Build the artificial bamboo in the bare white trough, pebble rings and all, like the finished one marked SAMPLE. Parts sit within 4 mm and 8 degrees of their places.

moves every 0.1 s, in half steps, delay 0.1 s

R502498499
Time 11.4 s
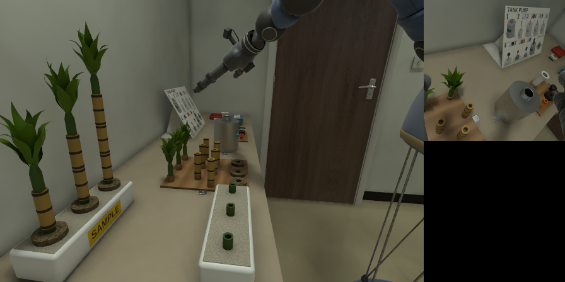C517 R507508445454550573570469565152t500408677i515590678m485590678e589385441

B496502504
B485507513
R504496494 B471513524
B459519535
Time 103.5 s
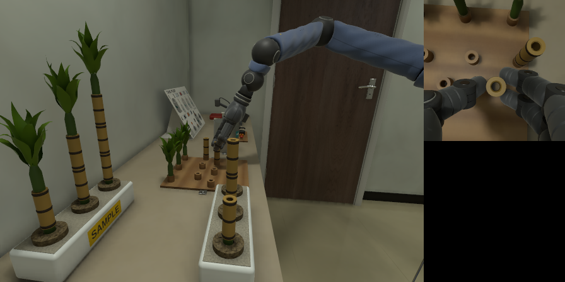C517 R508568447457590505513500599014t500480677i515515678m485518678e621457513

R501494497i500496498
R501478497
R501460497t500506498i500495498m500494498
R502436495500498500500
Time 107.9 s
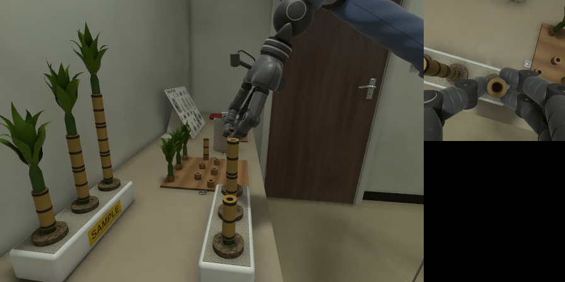C517 R516536372460592497491500600014t500481676i515516678m485518678e605433466

R501498497t500500499i500499500m500499500
Rt500498500i500502500m500502500
Rt500497500i500503500m500503500
Rt500497500i500504500m500505500
Rt500493500i500510500m500508500
Rm500506500
hold
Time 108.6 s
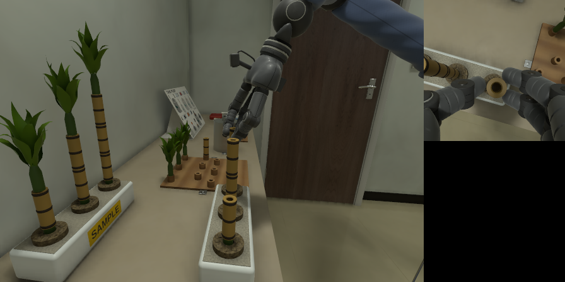C517 R516537372460592497491500600022t500477676i515520678m485523678e605433466

hold
hold
R501496497
hold
R503486497
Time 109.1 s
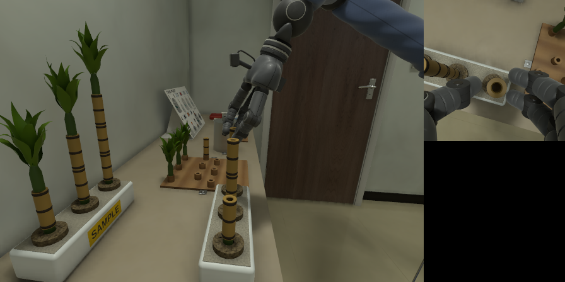C517 R515536372460592497491500600031t500473676i515527678m485526678e605433466

R503468497
R501450504
R498440516500502500500
R493448537500504500500
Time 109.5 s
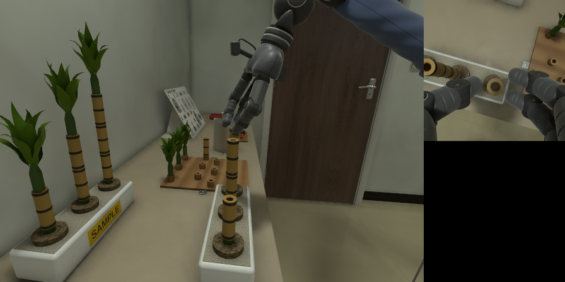C517 R515528374460592497491500600031t500473676i515527678m485526678e608429467

R488466561501506502500
R483494582501506502500
R480514596501506502500e517518560
R480528601501508502500e516524561
